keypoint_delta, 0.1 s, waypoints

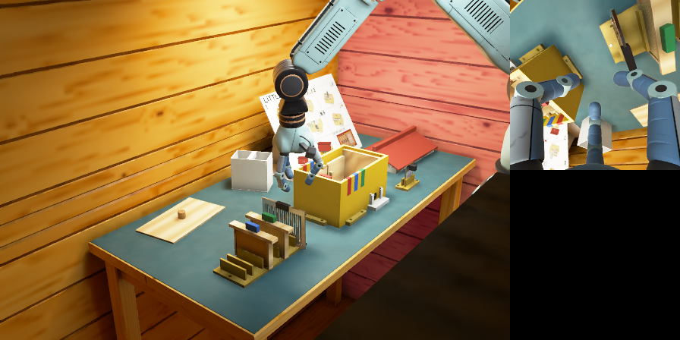R 82 512 1155, 6 99 13, -99 4 15, 48, tips 0 -31 146, 31 18 146, -26 15 146. Base. Camera 663, -1 39 92, 100 3 0

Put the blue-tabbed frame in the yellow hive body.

R482501479460508440452488444t500498500i498499501m497502500 B500500500
